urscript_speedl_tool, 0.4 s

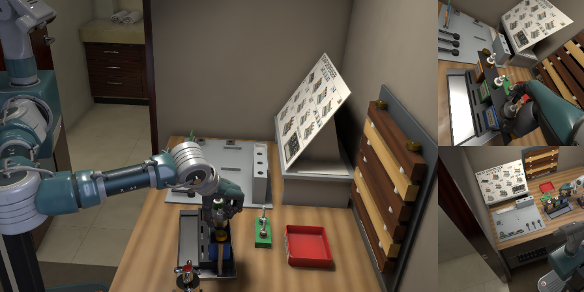R 16 601 760, 0 100 0, 71 0 70, 41, tips 15 19 124, 24 74 126, 6 75 125, -10 40 66, -22 39 60. Base. Camera 750, 1 47 88, 100 -2 0

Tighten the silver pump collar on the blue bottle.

speedl(in_tool([-0.002, 0.001, 0.001, -0.01, 0.01, -1.95]), a=5)
rq_move(171)
set_thumb([0.001, 0.013, 0.000])
set_index([0.000, -0.015, 0.000])
set_middle([0.000, -0.010, 0.000])
set_ring([0.000, 0.000, 0.000])
set_little([0.000, 0.000, 0.000])
set_base([0.000, 0.000, 0.000])
